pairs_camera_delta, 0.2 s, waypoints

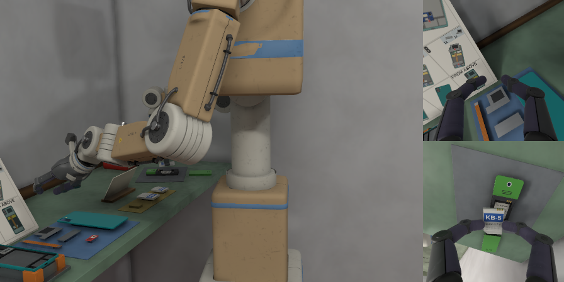R -151 79 1687, 17 96 24, -13 -22 97, 27, tips 0 -23 131, 0 21 131. L -392 119 1192, -66 48 58, 69 10 71, 26, tips 0 22 146, 0 -21 146. Base. Camera 456, -3 -98 -20

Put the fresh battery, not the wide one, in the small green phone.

R: position x=+0 y=+6 z=+14 rotation rx=-1.0 ry=+8.1 rz=-1.9 grip=-15 thumb thumb_x=+0 thumb_y=+17 thumb_z=-10 index index_x=+0 index_y=-25 index_z=-15 | L: position x=+0 y=+0 z=+0 rotation rx=+0.1 ry=+0.0 rz=+0.0 grip=+1 index index_x=+0 index_y=+0 index_z=+0 | base forward=+0 left=+0 turn_left=+0.0
